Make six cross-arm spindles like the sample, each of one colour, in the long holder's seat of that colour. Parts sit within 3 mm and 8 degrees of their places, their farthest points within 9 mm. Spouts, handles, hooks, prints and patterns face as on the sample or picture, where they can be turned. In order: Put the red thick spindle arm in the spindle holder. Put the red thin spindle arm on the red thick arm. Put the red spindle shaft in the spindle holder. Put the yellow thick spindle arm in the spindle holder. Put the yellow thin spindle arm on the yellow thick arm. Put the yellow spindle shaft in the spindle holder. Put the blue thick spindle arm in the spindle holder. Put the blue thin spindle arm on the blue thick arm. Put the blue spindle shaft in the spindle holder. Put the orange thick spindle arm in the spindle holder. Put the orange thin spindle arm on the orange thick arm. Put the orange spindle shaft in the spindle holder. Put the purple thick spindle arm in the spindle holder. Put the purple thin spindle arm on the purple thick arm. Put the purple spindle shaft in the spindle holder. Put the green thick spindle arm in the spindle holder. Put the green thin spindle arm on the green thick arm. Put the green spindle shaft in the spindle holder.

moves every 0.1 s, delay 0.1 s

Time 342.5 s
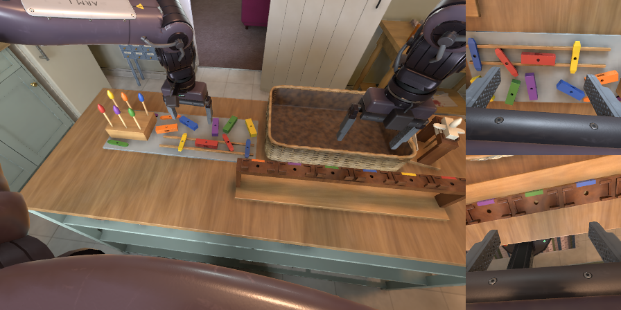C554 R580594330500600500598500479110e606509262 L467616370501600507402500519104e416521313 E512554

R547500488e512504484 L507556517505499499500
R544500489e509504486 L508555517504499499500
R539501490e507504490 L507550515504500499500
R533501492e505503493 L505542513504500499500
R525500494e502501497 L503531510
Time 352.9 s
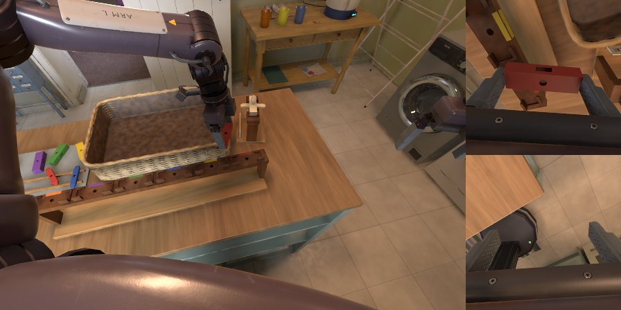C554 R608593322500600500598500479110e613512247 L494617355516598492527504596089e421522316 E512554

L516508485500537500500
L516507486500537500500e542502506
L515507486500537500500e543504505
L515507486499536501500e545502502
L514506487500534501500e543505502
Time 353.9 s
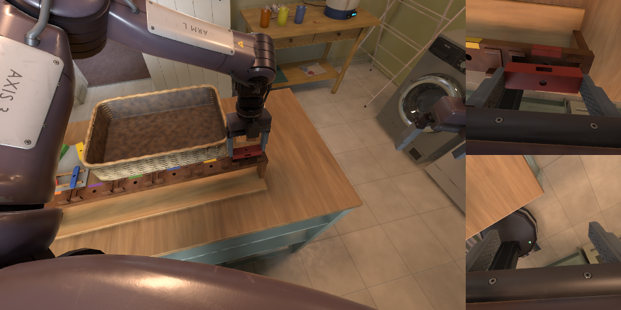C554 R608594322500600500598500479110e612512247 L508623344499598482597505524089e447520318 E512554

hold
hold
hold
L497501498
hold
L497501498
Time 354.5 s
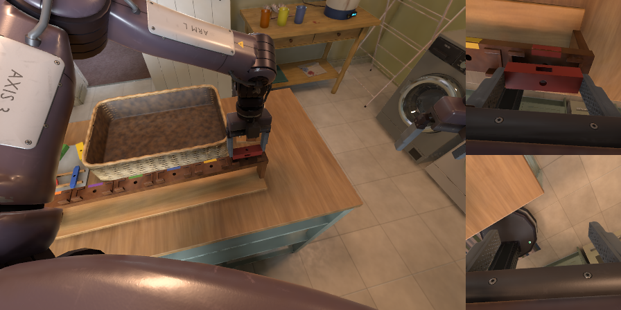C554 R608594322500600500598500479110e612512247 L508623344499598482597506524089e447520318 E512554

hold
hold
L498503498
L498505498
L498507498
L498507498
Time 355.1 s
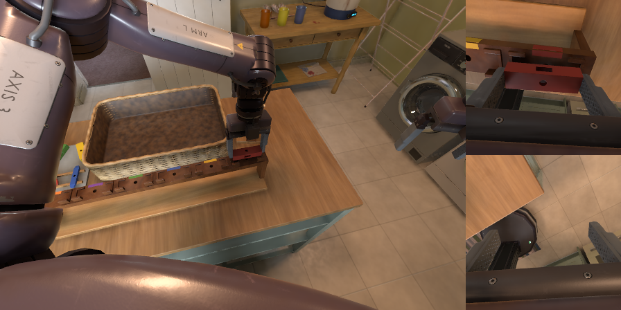C554 R608594322500600500598500479110e612512247 L508624344499598482597506524089e447521318 E512554

L498505497
L498504496
L498504497
L498504498
L499503499
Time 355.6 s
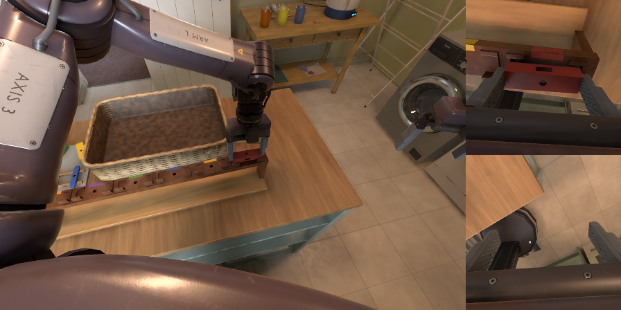C554 R608594322500600500598500479110e612512247 L508626343499598482597505524089e447522318 E512554

L500502499
L500502499500500498500
L499503499501500496500
L498503499501500496500
L497503499501500497500
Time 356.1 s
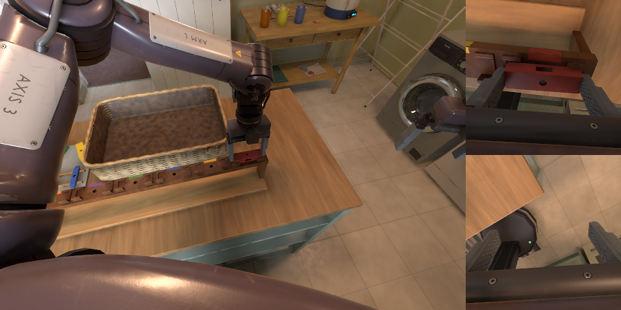C554 R608594322500600500598500479110e612512247 L508628343502598483597503524089e446523319 E512554

hold
hold
L498501499
hold
hold
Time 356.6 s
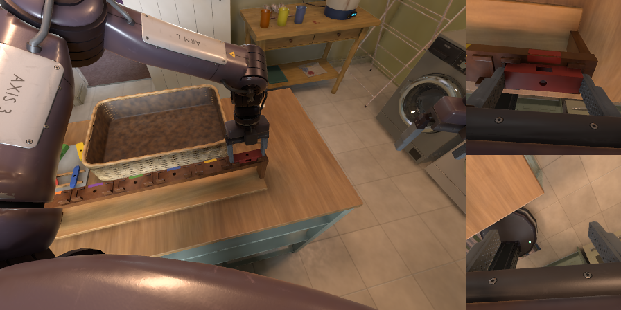C554 R608594322500600500598500479110e612512247 L509628343504599483597500524089e444524319 E512554

hold
hold
L497501499
hold
hold
hold
L498501499500500500510
L498501499500500500507
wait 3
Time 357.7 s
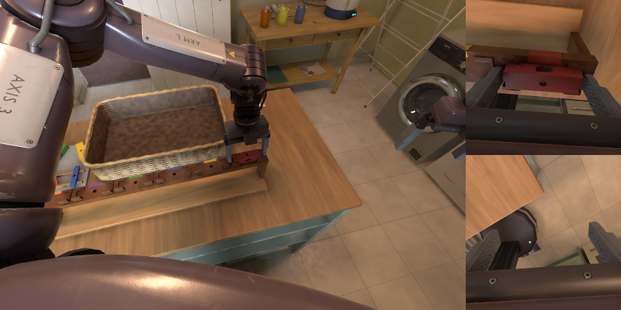C554 R608594322500600500598500479110e612512247 L508628343504599483597500524099e444524319 E512554

hold
hold
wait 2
L498495499
L497489499500499500500
L493485501500497500500
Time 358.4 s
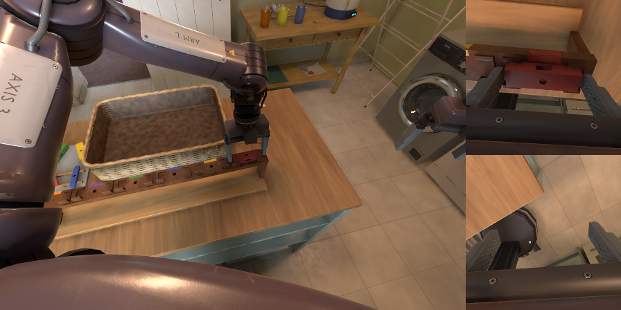C554 R608594322500600500598500479110e612512247 L508627343504599483597500524096e444523319 E512554

L487487504500494500460
L477492510500487500460
L466498516500480500460
L456501523500474500500
L448501527501469500460e468515500
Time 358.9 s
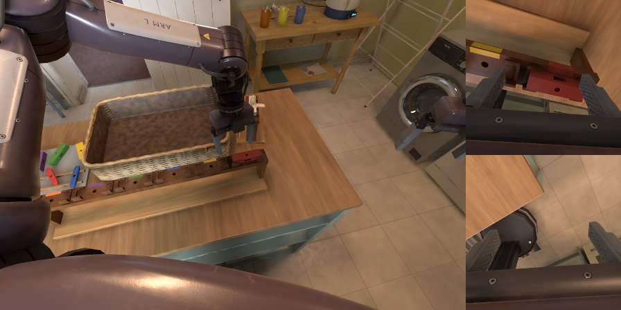C554 R608594322500600500598500479110e612512247 L499622348507599485591500542092e433521318 E512554

L443501525501466500460
L440501521500464501469
L439501515500463501500
L438501509500462501500
L437501503500462501500
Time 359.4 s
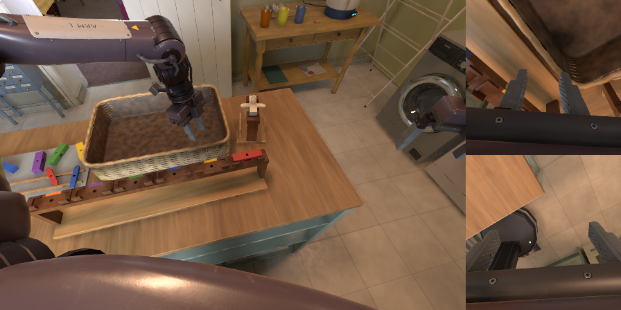C554 R608593322500600500598500479110e613512247 L466622362515599494539500592032e408528313 E512554

L437501499500462501500e467508479
L436501498500462501500e470507477
L437500498500462501500e474509477
L436501498500461501500e478510478
L437501498500461501500e481511479
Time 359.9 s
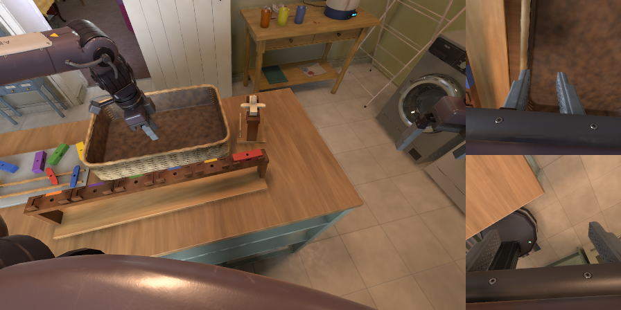C554 R608593322500600500598500479110e613512247 L432622362515599505467500595032e386534297 E512554

L436501498500462501500e485509481
L435501497499462501500e488508483
L436501497499462501500e492508488
L436501497499462501500e495504491
L436503496500462501500
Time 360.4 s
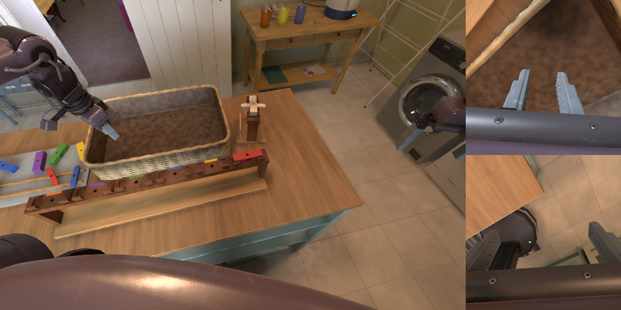C554 R608593322500600500598500479110e613512247 L401622362508599512416501554032e375542282 E512554

L437506494500462501500
L439515488499463500500
L443523483499465500500
L448531477500469501500
L453535474500472501500
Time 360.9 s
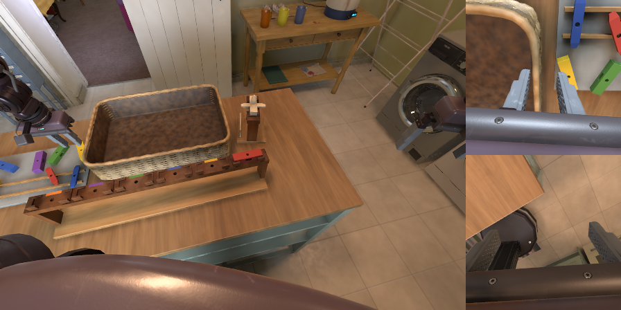C554 R609593322500600500598500479110e613512247 L365629356498599512402501480032e371547275 E512554

L456538472500473500500
L458537473500474500500
L463533476500478500500
L471527480500482500500
L480519487500488500500
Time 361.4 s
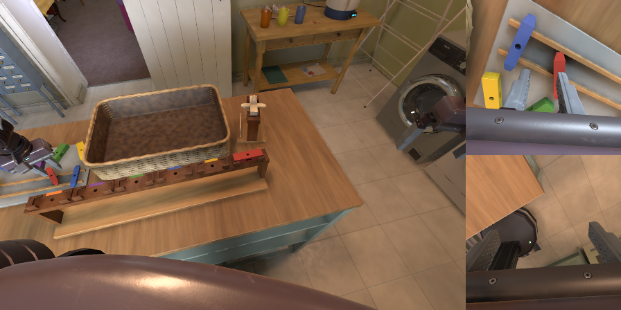C554 R609593322500600500598500479110e614512247 L344648342493599509422500437032e370551270 E512554

L487512492500493500500
L494506496
L498502498500499500500
hold
hold
hold
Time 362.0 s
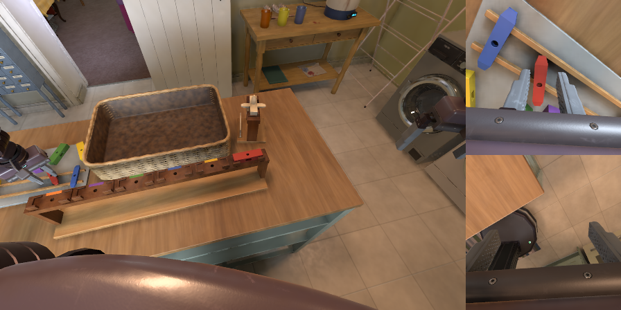C554 R609593322500600500598500479110e613512247 L339652339492599508429500430032e370551271 E512554

hold
L500502500
L501502500
hold
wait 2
L498504500499500498500
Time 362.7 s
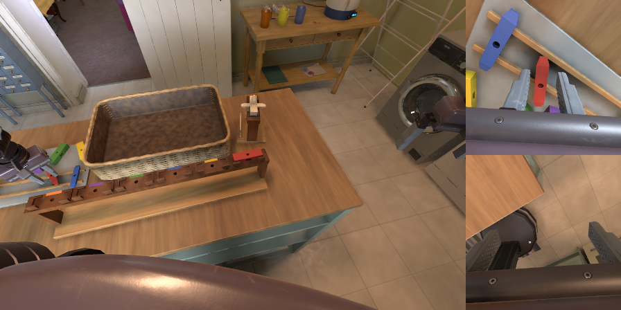C554 R609593322500600500598500479110e613512247 L340652339492599508429500430032e370551271 E512554

L498507501497501496500
L498511502496501495500
L499515502497500496500
L499516500498500497500e509507518
L499512499e506508510
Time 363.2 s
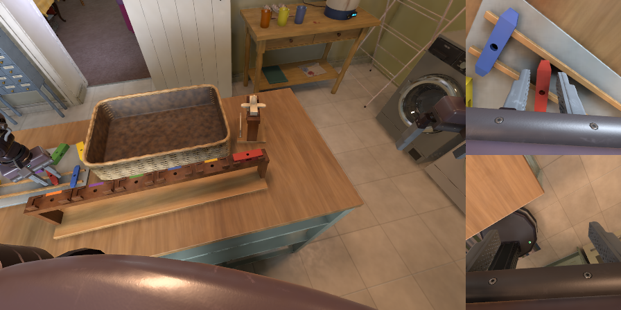C554 R609593322500600500598500479110e613512247 L340657340498600503428501431032e373551279 E512554

L498507499
hold
hold
L499502500500500500468
hold
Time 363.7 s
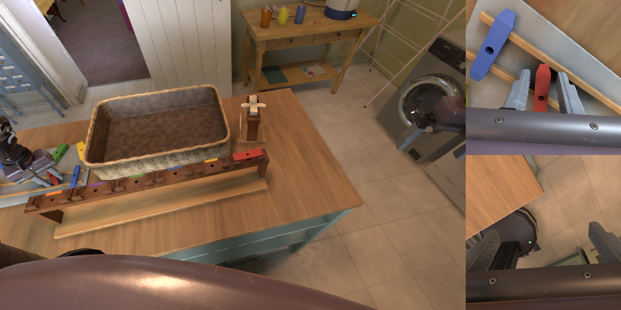C554 R609593322500600500598500479110e613512247 L339659340499600503428501431032e374553282 E512554

hold
hold
hold
hold
hold
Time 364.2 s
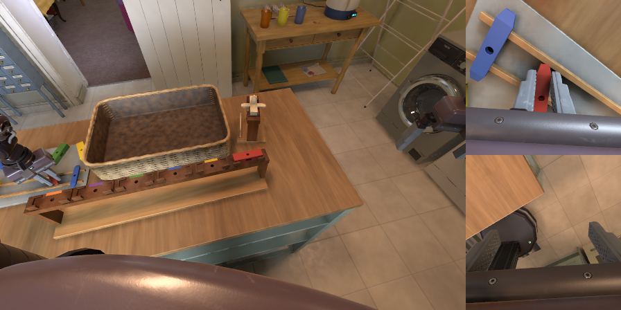C554 R609593322500600500598500479110e613512247 L339659340499600503428501431017e374553282 E512554

hold
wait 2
L499495499
L501488500501501500500
L507481502500506500500
L515475505500511500500
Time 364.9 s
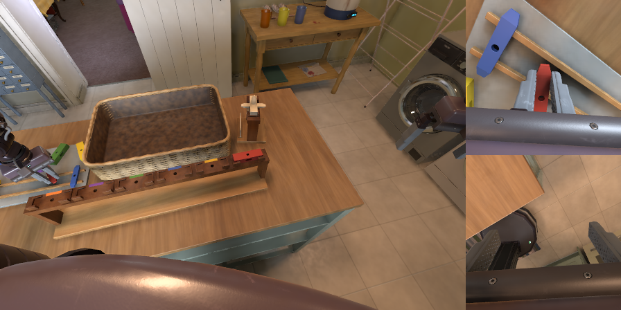C554 R609593322500600500598500479110e613512247 L340655340499600503427502432017e373552280 E512554

L527470512500518500500
L536467516499524500500
L541464518499528500500
L544463518499530499500
L547467517499532499500
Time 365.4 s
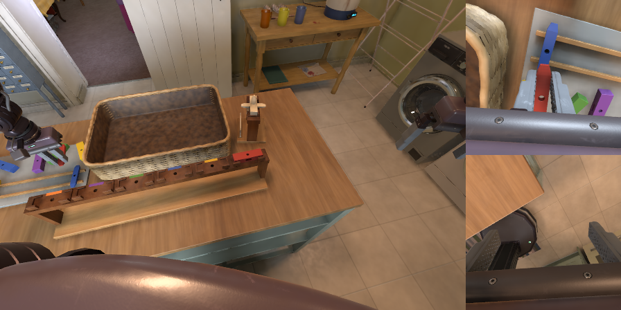C554 R609593322500600500598500479110e613512247 L358637348500600503405501468017e371549275 E512554

L550473516500534500500
L554482514500536500500
L557490512499537499500
L558497510499538500500e515488528
L558500509500538500500e517487529
